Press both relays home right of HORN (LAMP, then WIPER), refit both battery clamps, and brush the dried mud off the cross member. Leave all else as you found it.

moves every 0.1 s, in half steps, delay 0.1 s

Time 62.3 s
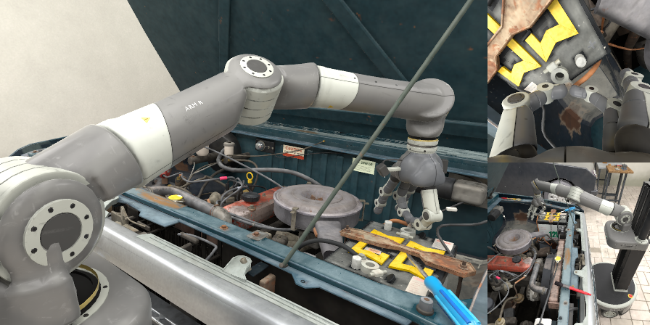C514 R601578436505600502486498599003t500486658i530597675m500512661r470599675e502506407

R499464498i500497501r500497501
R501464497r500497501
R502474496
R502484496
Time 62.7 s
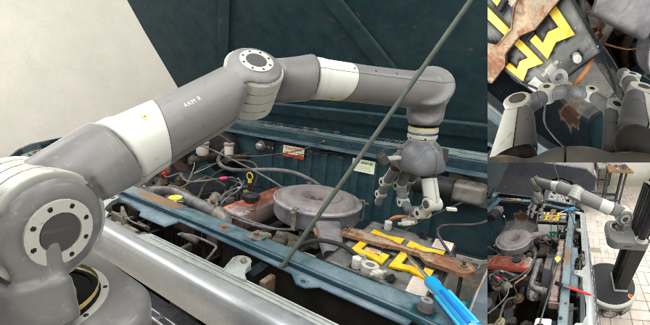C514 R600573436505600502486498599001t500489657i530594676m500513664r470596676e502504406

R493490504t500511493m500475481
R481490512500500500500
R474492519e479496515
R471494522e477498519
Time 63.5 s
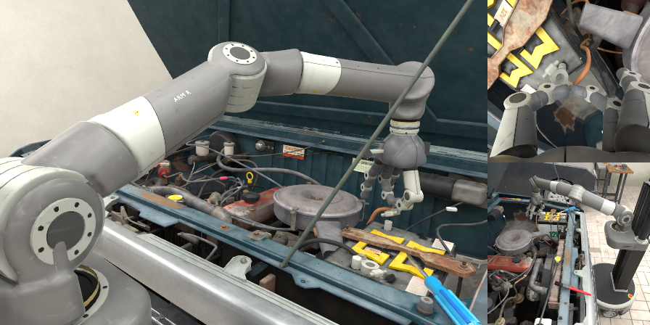C514 R592572443505600503486498599001t500489657i530594676m500513664r470595676e494501410

hold
hold
Rt500510494m500474480
R500500500
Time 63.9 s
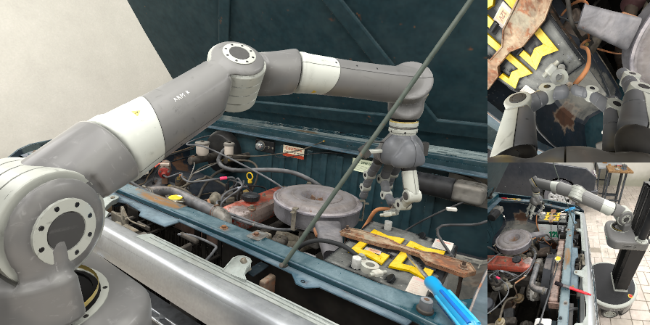C514 R592572443505600503486498599001t500489657i530594676m500513664r470595676e495501410

hold
hold
R497502502
R496506505
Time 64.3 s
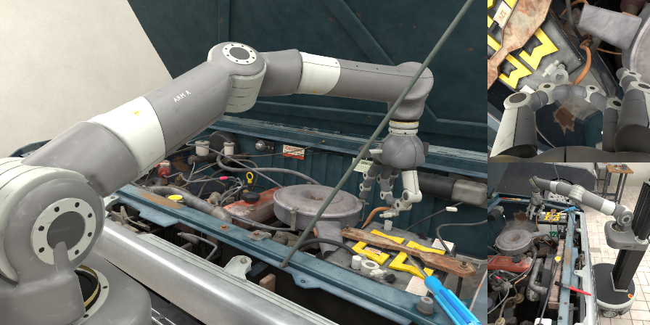C514 R592572443505600503486498599002t500489657i530594676m500513664r470595676e494501411

R498508504
R499510503
R498512501
R500512500
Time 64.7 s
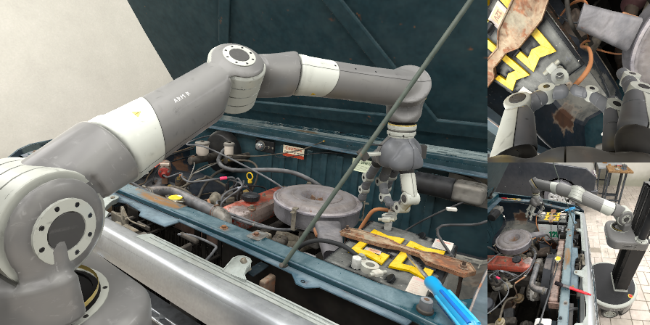C514 R592574443505600502486498599002t500487658i530594676m500513663r470595676e494502411

R500512500
R500514500
R502514499
R500514500
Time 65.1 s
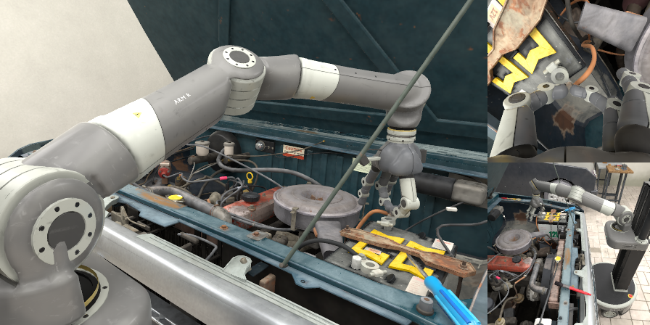C514 R592577443505600502486498599002t500486659i530594676m500511662r470595676e495503411

R500512500
R502512499t500515490m500476484
R502510499
hold
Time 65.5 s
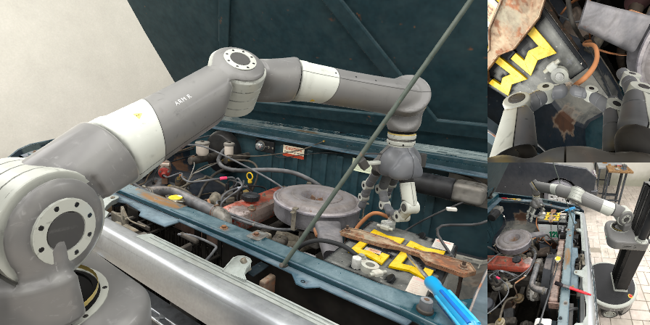C514 R592579443505600502486498599002t500486659i530594676m500512662r470595676e495504411

hold
R500502500i500501500m500476484
R500496500t500509493i500508496m500483489r500507496
R500488500t500499497i500517491m500497495r500517491
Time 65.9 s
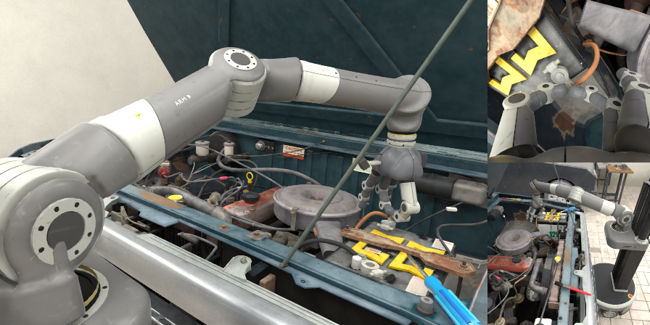C514 R592578443505600502486498599002t500486659i530596676m500511662r470596675e495503411

R499482498t500492499i500522487m500508498r500526484
R496488493t500492499i500520487m500510499r500519487
R490498487t500492500i500515489m500511501r500513489
R483504480498500501500t500496500m500505501e479488508
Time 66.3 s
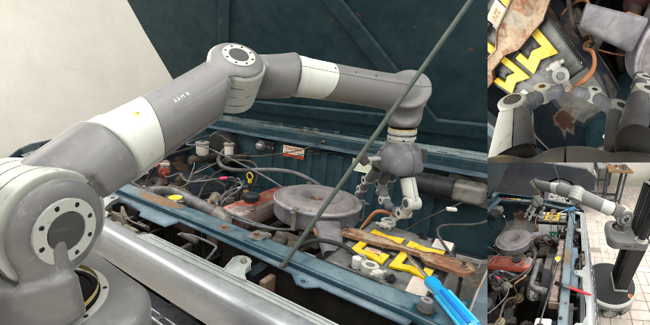C514 R591576441505600503486498599018t500479658i530621661m500519660r470620661e493501411

R480504475t500499500m500501500r500505496e475486509
R486510481i500503497m500499500e483492506
R496514493e496502505
R500516500i500503497
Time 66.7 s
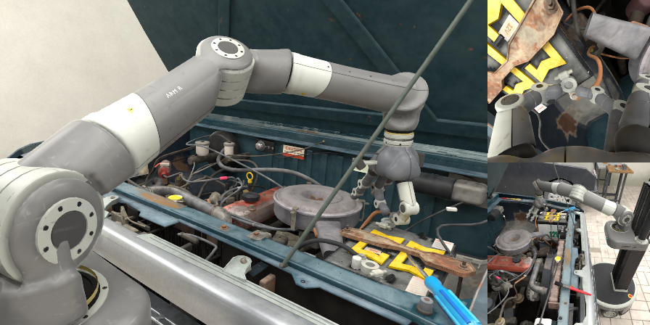C514 R588578438505600502486498599020t500477658i530622659m500521660r470625656e489499413

R501514502i500504496
R500514500i500504496
R500514500
R500516500
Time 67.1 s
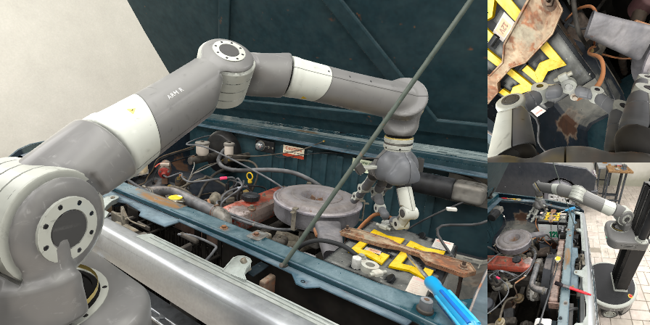C514 R588580438505600502486498599020t500478657i530622659m500520659r470625657e490500413

R500518500m500500501
Ri500503497m500500501
Rt500501500i500501499m500497500r500497503
Rt500503499i500497502m500494498r500493506
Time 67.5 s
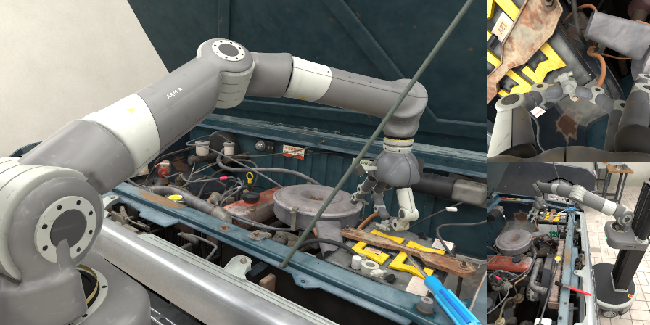C514 R588581438505600503486498599020t500478657i530621660m500521659r470625657e490500413

Ri500493505r500493506
Ri500492506r500492506
Ri500495504r500492506
R501508497i500499501m500497500r500492506
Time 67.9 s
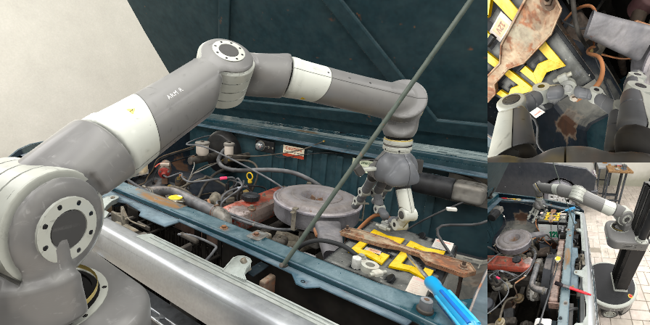C514 R588581438505600503486498599015t500480656i530609670m500519658r470615665e490500413

R499486498t500500501r500492505
R496464498498498501500t500497502i500510492m500502502r500512490
R489454497496488505500i500509493m500503503r500513490
R500512500500502500500i500508493m500503502r500513490
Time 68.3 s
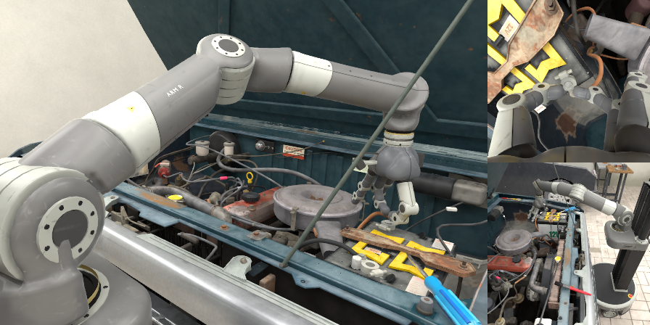C514 R587575438503600502482499598017t500479657i530613667m500519659r470620661e490497411

Rr500505496
Ri500506495
Ri500507495
hold
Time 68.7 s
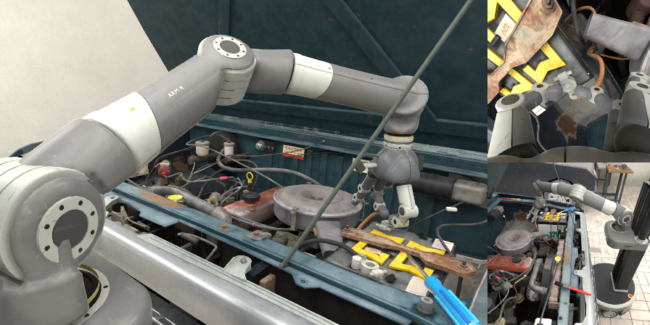C514 R588579438504600503486498599019t500478658i530615665m500520660r470625657e490498412

R501496502
R497474499500498500500i500507494
R492458498499492503500e499488494
R483464499495482508500
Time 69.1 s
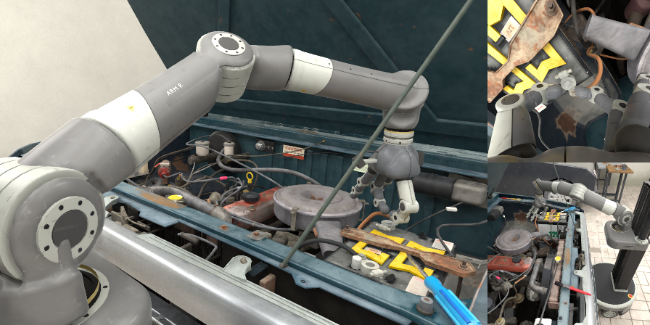C514 R587574438504600503483498599019t500477658i530623658m500520660r470625657e489496411

R476478499491472512500
R473480498492468514500
R472480496492470514500
R470480497491470515500
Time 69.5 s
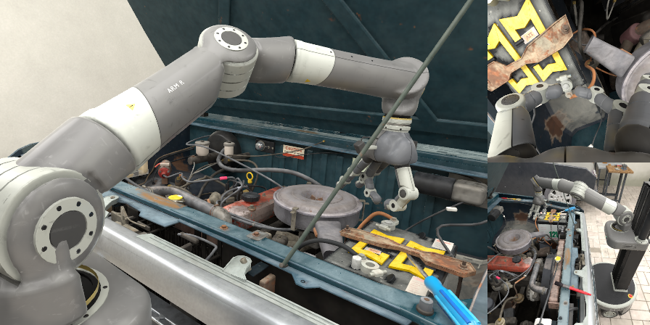C514 R581569437495600497462501592019t500477658i530625657m500520660r470625657e491494409

R470482497491468515500
R472484496492468514500
R472484496492470514500
R474488492491470515500
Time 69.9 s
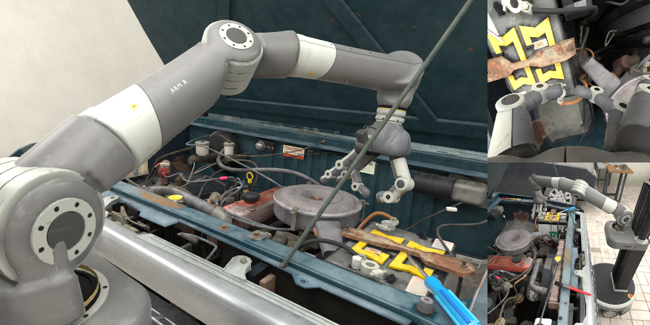C514 R574565436486598488440501580019t500477658i530625657m500520660r470625657e492493407

R476492484489470516500
R473496472487472517500
R470500460484472517500
R475508447484474517500e503486489
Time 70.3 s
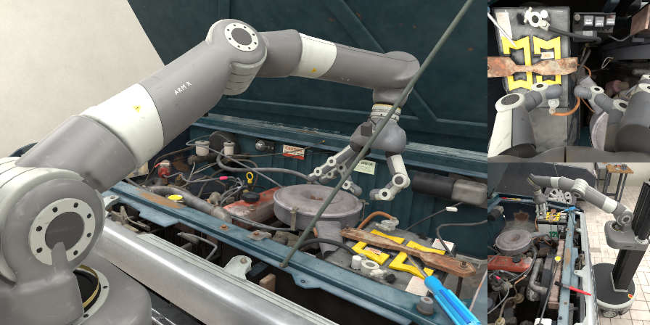C514 R568563430479595475423500564019t500477658i530625657m500520660r470625657e493492406

R478514441483474518500e508480479
R480514437483474518500e509478476
R478514438482474516500e509480476
R478514438482474516500e507482477
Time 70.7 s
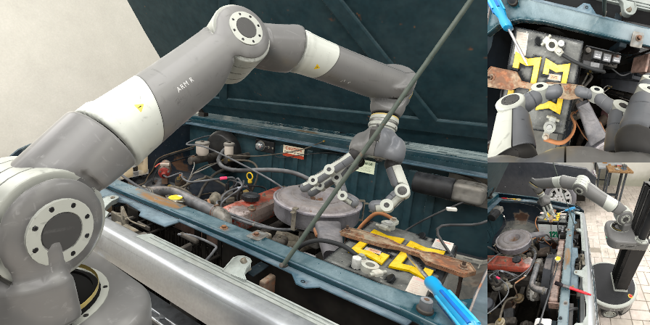C514 R563566416475588459412497548019t500477658i530625657m500520660r470625657e494487401

R480518437483476515500e508480474
R482526433488484512500e508472467
R484528437494492506500e503470470
R490524450
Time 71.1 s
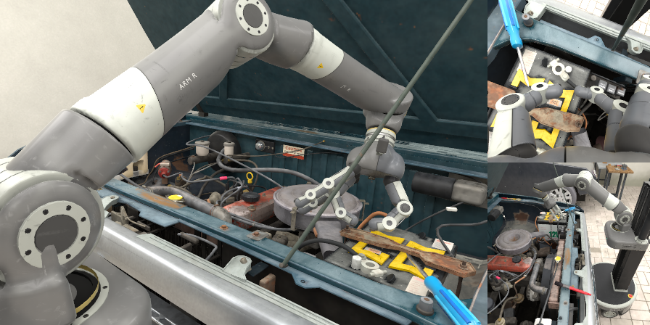C514 R560571402474582449407493536019t500477658i530625657m500520660r470625657e495481395

R493518466
R496510486
hold
R500500500
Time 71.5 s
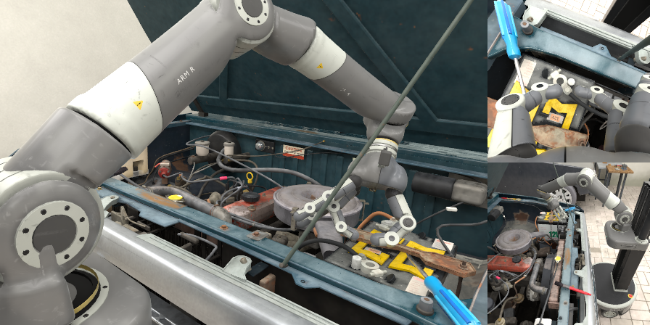C514 R559574398474582449407493536019t500477658i530625657m500520660r470625657e495479393

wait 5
R499514498500498500500t500501499m500498499
R499528498498496501500t500504499i500498502m500494498r500498502
R499528498t500501500i500499500m500498500r500499500
R500520500t500504498i500498502m500494497r500498502
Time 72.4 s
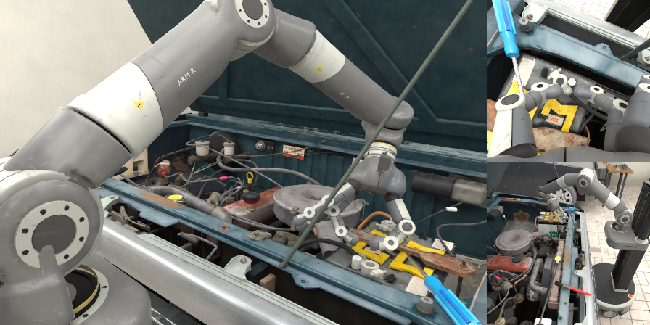C514 R559578397474581448407493535015t500479657i530624658m500517659r470624658e496481394

R499514498t500502501i500501499m500500501r500501498
R500512500t500502500i500502498m500497499r500502498
Rt500501501i500503497m500502502r500504497
Ri500504496r500503497
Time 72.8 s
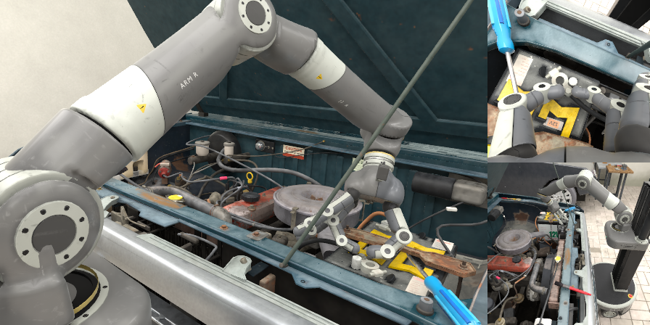C514 R559580397474581448407493535010t500482657i530621660m500515659r470620661e496482395

Rt500503501i500504496m500497501r500504496
Rt500504501
Rt500504500m500495500
Rt500504500m500499500
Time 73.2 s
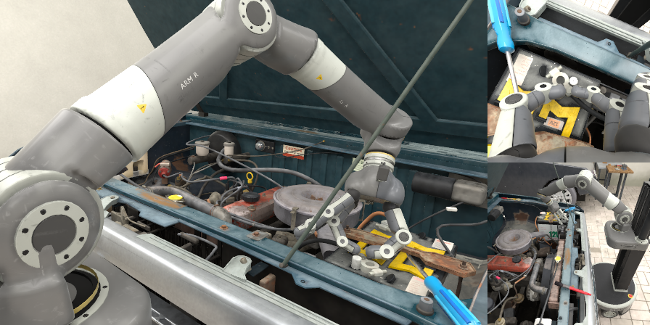C514 R559580397474581448407493535006t500484658i530621660m500513660r470624657e496482394

Rt500504500
Rt500499500i500504496m500499499
Rt500503497i500502498m500491495r500497503
Rt500507495i500499501m500483490r500493506
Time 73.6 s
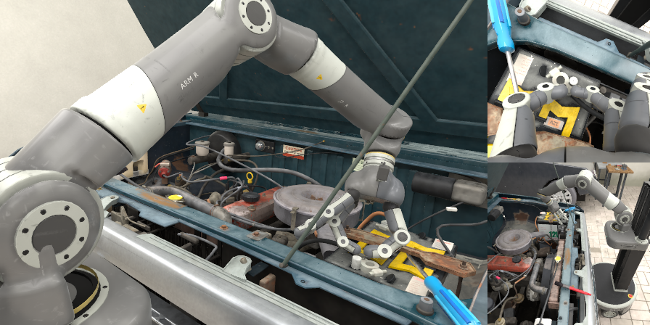C514 R559580397474581448407493535004t500486658i530620661m500513660r470625657e496482394

Rt500512493i500495504m500478487r500493506
Rt500511493i500493505m500480487r500492506
R502498499t500512493i500492506m500479487r500492506
R505492497i500492505r500492506
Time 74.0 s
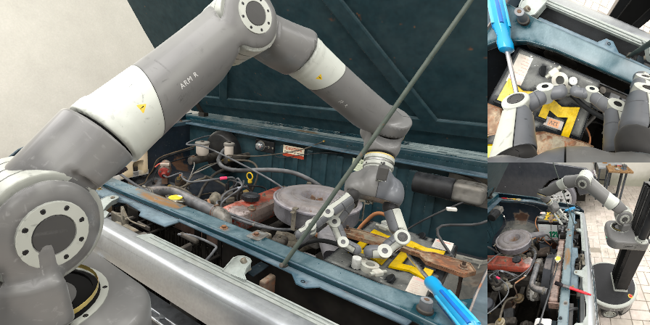C514 R558580397474581448407493535003t500486658i530614666m500512660r470616664e496482394

R505482497t500511493i500492505m500481488r500492505
R503472498t500507495i500493504m500487492r500492505
R502472499t500505496i500492504m500490494r500492505
R502478499r500492505
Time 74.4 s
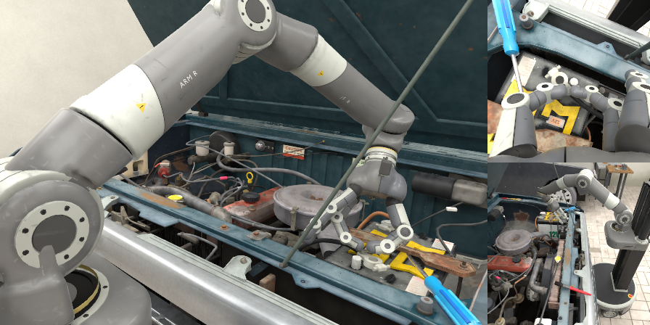C514 R559576397474581448406493535003t500486658i530605672m500512660r470606670e495480393

R499486498i500494503m500489493r500492504
R496492500t500507496i500494503m500487492
R485496507t500508495m500485490
R476498510t500510494m500483489r500497501
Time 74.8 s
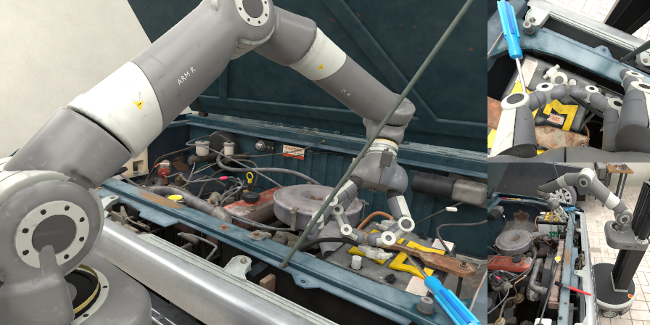C514 R559574397474581448407493535003t500485657i530597675m500512661r470598675e494479393

R472498512t500511493m500481487r500497501
R476498510t500512493i500499500m500479486
R485500507
Rt500513492m500478486
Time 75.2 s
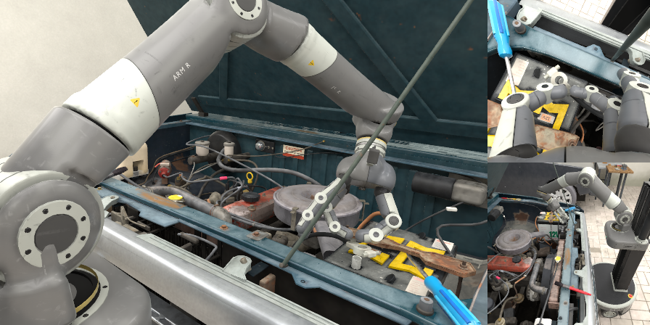C514 R553573399475581448407493535003t500485658i530595676m500512660r470595676e491476393

hold
hold
R499500498
hold
hold
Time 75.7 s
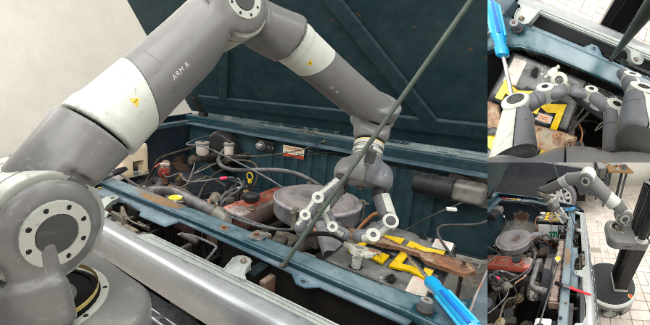C514 R553574400474581448407493535003t500485658i530595676m500511661r470594676e491477393

hold
R499504503
R499510503
R498512501
R498512501
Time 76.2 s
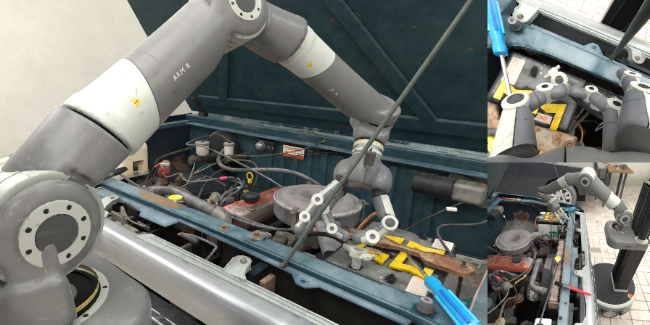C514 R553575400474581448407493535003t500485658i530595676m500511661r470594676e492477394

R500512500
R500516500
R500516500
R500514500
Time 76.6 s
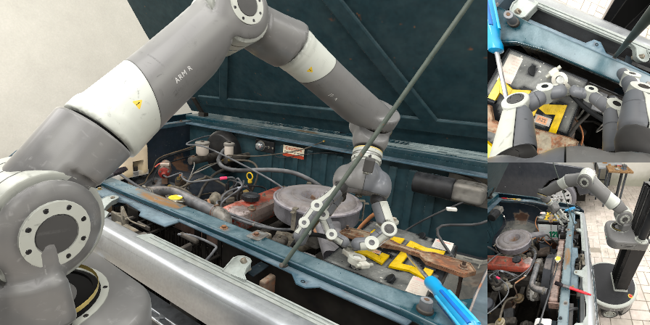C514 R553578400474581448407493535003t500485658i530595676m500511661r470594676e493479394

R500514500
R502516499
R502514499
hold
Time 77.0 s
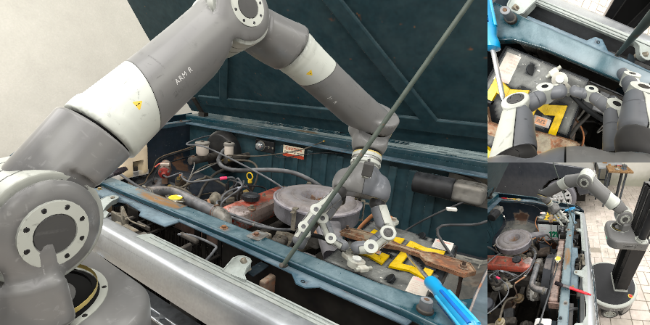C514 R553580400475581448407493535003t500485658i530595676m500511660r470594676e493479395

hold
R502502499
R502494499
R502494499
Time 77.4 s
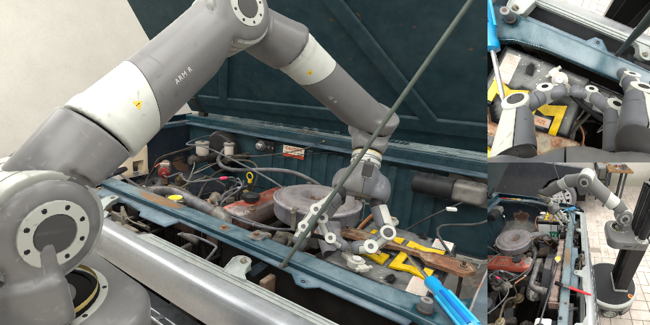C514 R553579400474581448407493535003t500485658i530595676m500511661r470594676e493479394

hold
R502496499
hold
Rt500510494m500483489
R500498500t500503498m500494497
R501496502t500499500m500501500
R504482514502500499500t500497500m500502500
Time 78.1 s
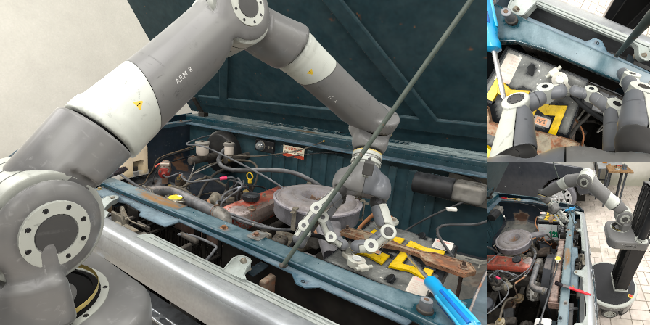C514 R553579400474581448407493535003t500485658i530595676m500512661r470594676e493479394

R506464532503502498500t500499500m500501500e494500506
R493454554509512495500t500496500i500509496m500505500r500509496e486492504
R479454569515522491500t500496500i500517491m500504499r500519490e479480496
R468456574520526487500t500490500i500517490m500510499r500520489e470470490
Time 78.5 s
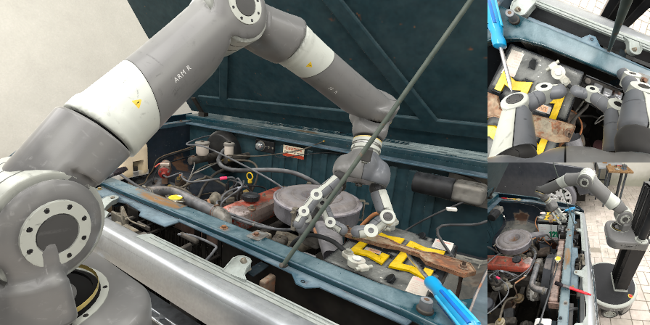C514 R552571409474585454409494541008t500483658i530599674m500514661r470599674e490476394

R456460574520524487500t500498500i500516489m500503499r500516489
R437466569522518486500t500494500i500515489m500506500r500511491
R420472561526512484500t500498500m500503500r500505496
R411476555526508484500t500496500i500507495m500504500r500506495
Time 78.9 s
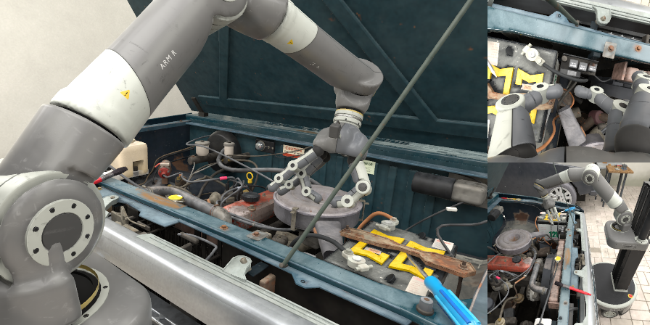C514 R541563426478593472416496554021t500477658i530620661m500521660r470616665e477465389

R409482551526508484500
R408484552524508483500i500501499m500502500r500505496
R407482551524508483500t500498500r500505496
R407482551526508484500r500505496
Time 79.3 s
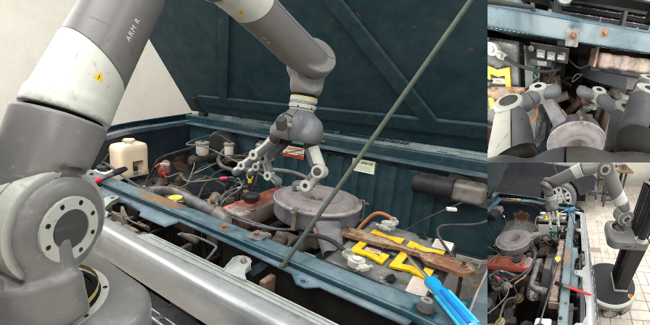C514 R521559438490599491419497559027t500474658i530623659m500524660r470621660e461453377

R408484549524508485500m500501500
R407486548524508485500t500499500
R405490547524508485500
R402496544522506486500
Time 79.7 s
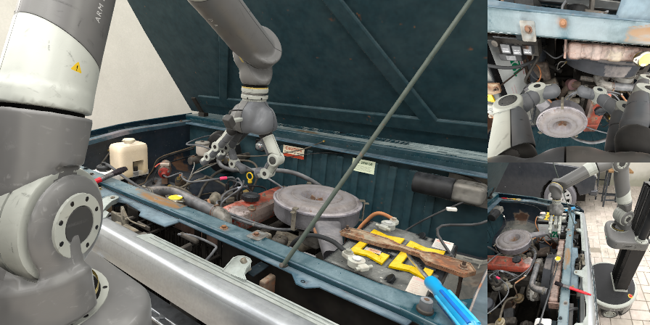C514 R500556449502599510423495563029t500473658i530623659m500525660r470624657e450447364

R402500539521504489500
R401504538520504490500
R400506536518502491500
R400508536518502491500
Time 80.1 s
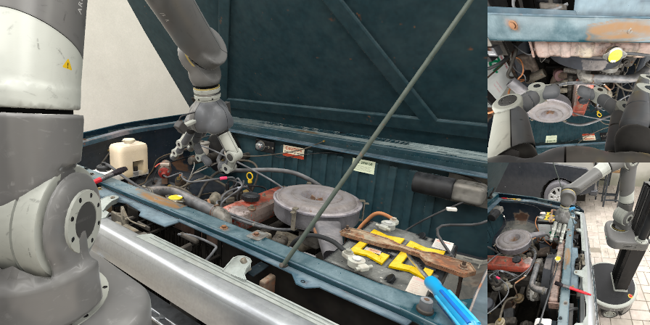C514 R478556459512596525425492565029t500473658i530623659m500525660r470624657e445445357

R400510536518504491500
R400510536519504493500
R400510536521502492500
R400510536520504490500
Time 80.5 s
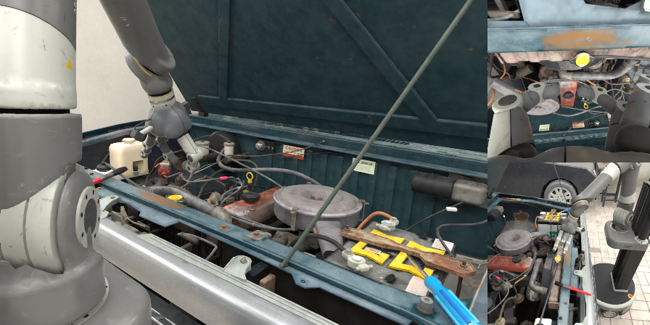C514 R456559467519591537426488566029t500473658i530623659m500525660r470624657e441445357

R400508536520504490500
R401508538518504491500e457510529
R401508538518504491500
R397510538520504490500
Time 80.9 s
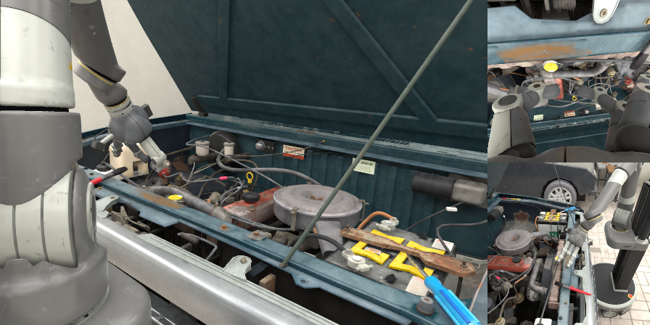C514 R434560476526583548427485567029t500473658i530623659m500525660r470624657e432447364

R399512539520502490500
R404514543518502491500
R409516547515502493500
R418520550510502496500
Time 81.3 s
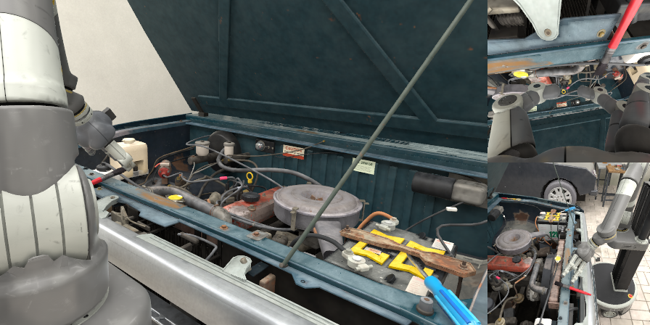C514 R409564487534573559427481566029t500473658i530623659m500525660r470624657e418453374

R432522549
R451520539
R467514527
R485506514
